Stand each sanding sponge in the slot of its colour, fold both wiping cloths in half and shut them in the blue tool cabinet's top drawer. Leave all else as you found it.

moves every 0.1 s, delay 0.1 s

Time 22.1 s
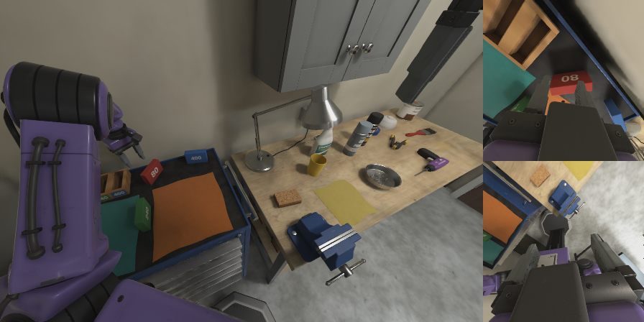C545 R562519299500600500597500474094e585505230 L397613369499600499545501589047e440523306 E515545

L569506534501474499500
L568505533501474499500
L567505533501475499500
L565504531500476500500
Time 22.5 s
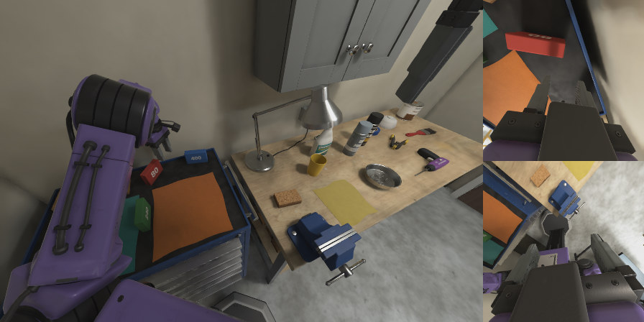C545 R562519299500600500597500474094e585505230 L422615381500600500514500599047e452529309 E515545

L561505529500477500500
L551504525500481500500e518521507
L538503519501485499500e513517506
L522501511
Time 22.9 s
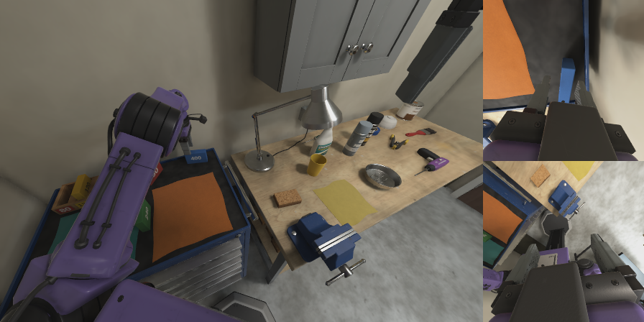C545 R562519299500600500597500474094e585505230 L441616390499600499489501599047e459537312 E515545

L509500504501496499500
hold
hold
hold
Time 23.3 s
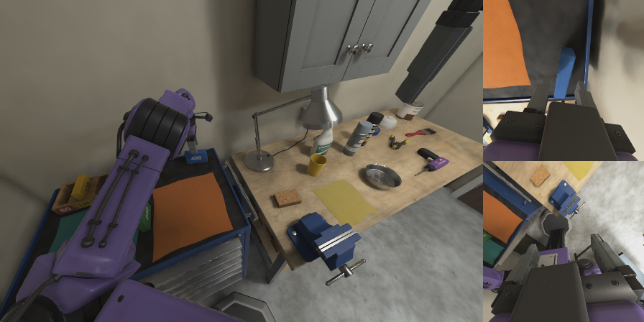C545 R563519299500600500597500474094e586505230 L444617392500600500486500599047e460538313 E515545

L499511500
L499523499
L499531499
L500529499
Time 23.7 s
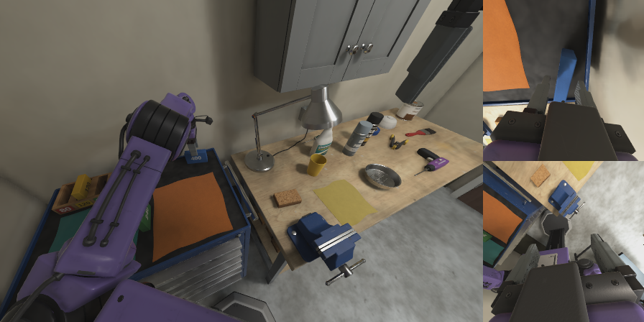C545 R563519299500600500597500474094e585505230 L443623391500600500486500599047e460540314 E515545

L500519499
hold
L500501500
L500500500500500500460
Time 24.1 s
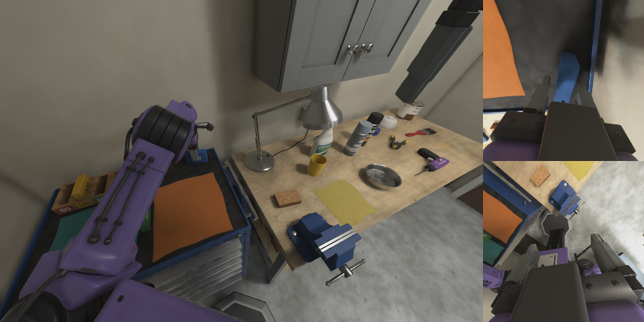C545 R563519299500600500597500474094e585505230 L443628391500600500486500599047e460542315 E515545

L500500500500500500460
L500500500500500500461
hold
L500497500
